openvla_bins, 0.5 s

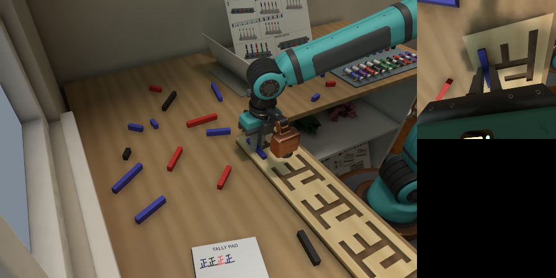R 142 20 902, 1 75 66, 89 -30 34, 13. Base. Camera 644, -1 -75 -66

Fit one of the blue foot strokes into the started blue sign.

128 124 125 128 128 128 69 128 128 128
